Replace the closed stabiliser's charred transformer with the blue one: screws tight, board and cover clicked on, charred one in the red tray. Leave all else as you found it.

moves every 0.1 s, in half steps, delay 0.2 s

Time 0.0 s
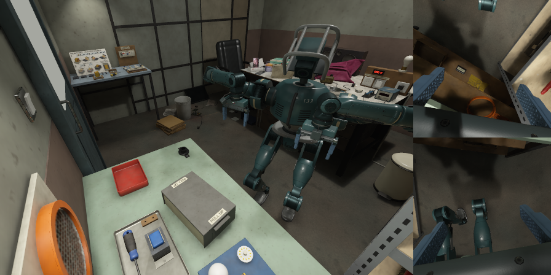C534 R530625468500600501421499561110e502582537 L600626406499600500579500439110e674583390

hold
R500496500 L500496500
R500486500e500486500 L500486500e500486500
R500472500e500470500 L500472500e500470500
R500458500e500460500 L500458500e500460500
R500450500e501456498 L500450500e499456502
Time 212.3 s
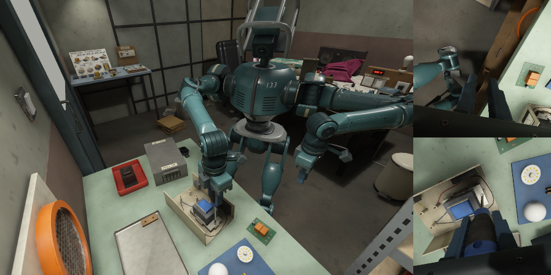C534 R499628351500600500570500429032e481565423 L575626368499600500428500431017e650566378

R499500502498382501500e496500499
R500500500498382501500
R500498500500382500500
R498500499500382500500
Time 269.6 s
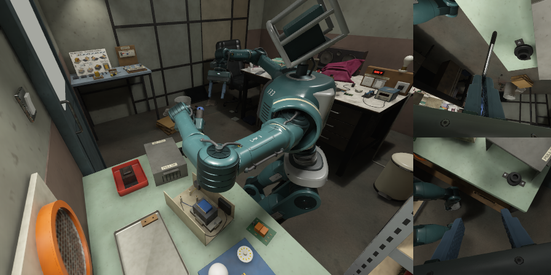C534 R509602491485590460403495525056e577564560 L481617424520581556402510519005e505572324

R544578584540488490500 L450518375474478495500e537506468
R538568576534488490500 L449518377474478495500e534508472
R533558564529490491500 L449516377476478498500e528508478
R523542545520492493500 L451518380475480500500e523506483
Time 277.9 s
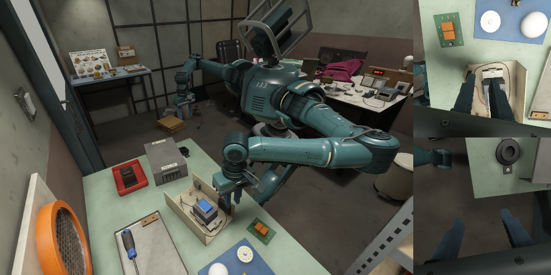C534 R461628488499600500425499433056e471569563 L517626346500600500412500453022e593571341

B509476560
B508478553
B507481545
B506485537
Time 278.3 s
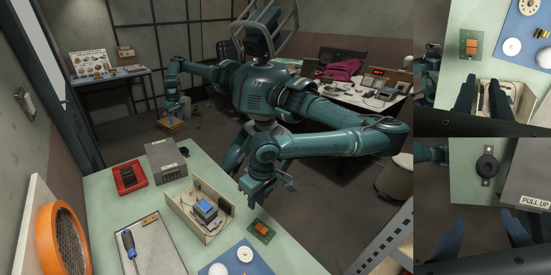C534 R451628475499600500439499421056e447569550 L533626345500600500422500438022e608571355

B504489529
B503492520
B502495510
hold
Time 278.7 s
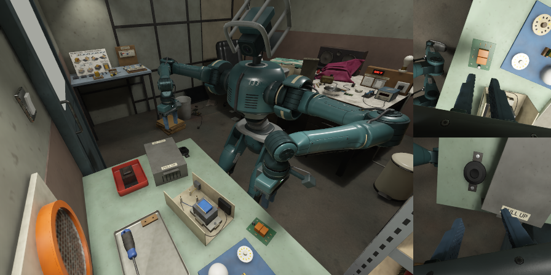C534 R447628467499600499447499415056e436569542 L541626346500600500428500431022e615571362

hold
hold
hold
hold
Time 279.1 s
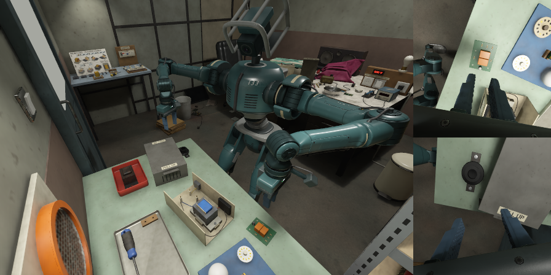C534 R447628467499600499447499415056e436569542 L541626346500600500428500430022e615571363

L500512500500500500503
L499528502500500500512
L498552501
L496570501500502500508
L496578501
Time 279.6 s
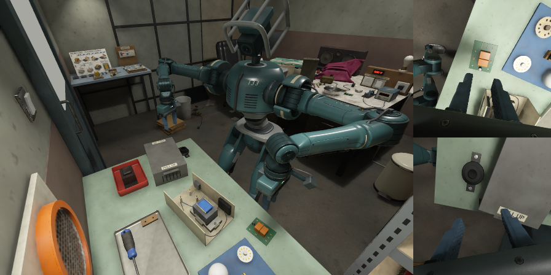C534 R447628467499600499447499415056e436569542 L541630346500600500428500430034e614572362

L495574503500502500500
L496554501
L498534501
L499516502
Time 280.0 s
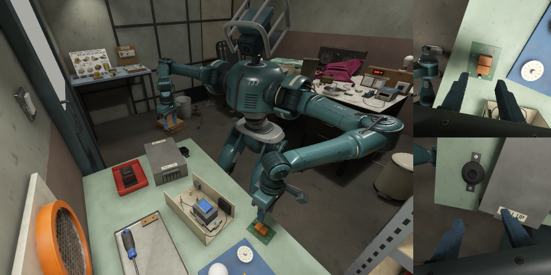C534 R447628467499600499447499415056e436569542 L540646347500600500427500431041e612576361

L500504500500500500503
hold
hold
L500500500
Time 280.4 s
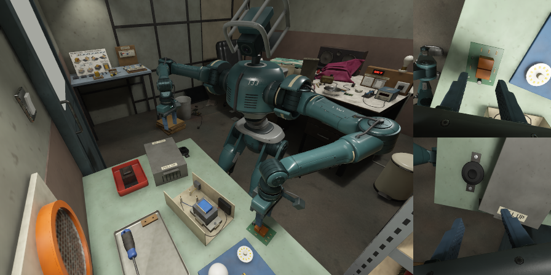C534 R447628467499600499447499415056e436569542 L539649347500600500427500431044e611576361

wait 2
L500510500
L499524498
L499536498500498500500
L499542498500498500496e486502496
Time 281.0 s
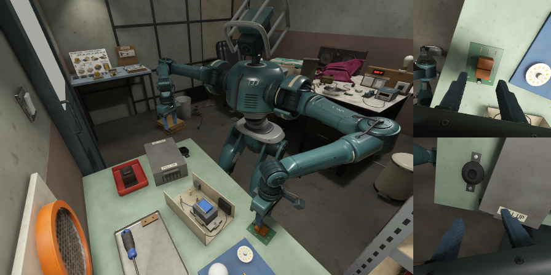C534 R447628467499600499447499415056e436569542 L539651347500600500427500431044e611577361

L501542498e487506495
L501538498e490508499
L500534500e495510497
L500522500e494508498
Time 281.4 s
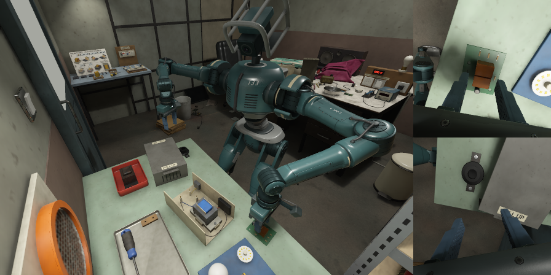C534 R447628467499600499447499415056e436569542 L539659346500600500428500431040e608579360

hold
hold
hold
L500500500500500500474
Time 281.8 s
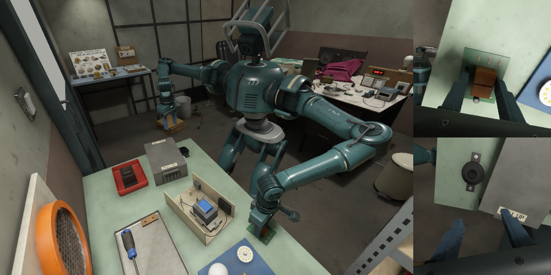C534 R447628467499600499447499415056e436569542 L539663346500600500428500431040e608580360

hold
hold
hold
hold
hold
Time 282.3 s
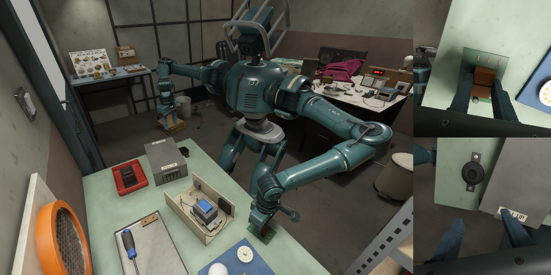C534 R447628467499600499447499415056e436569542 L539663346500600500428500431027e608580360

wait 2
L498484499
L498464499
L500436500
L500418500
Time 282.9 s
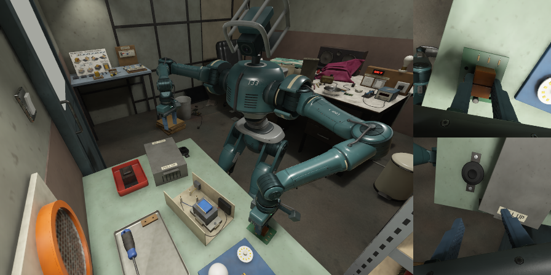C534 R447628467499600499447499415056e436569542 L539660346500600500428500431027e608579360

L496408501
L488412505
L467436514
L442460526e449474489
